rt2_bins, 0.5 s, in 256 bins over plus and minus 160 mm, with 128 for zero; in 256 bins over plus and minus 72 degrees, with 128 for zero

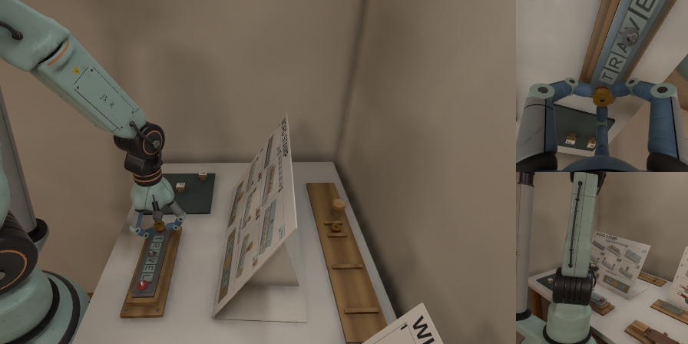R 200 177 51, 0 0 -100, -96 28 0, 32, tips 0 -24 133, 21 12 133, -20 12 132. Base. Camera 338 -419 618, 14 81 -58, 99 -17 1

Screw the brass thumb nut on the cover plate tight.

0 128 128 128 129 128 209 224 128 132 128 123 126 128 133 124 128 128 128 128
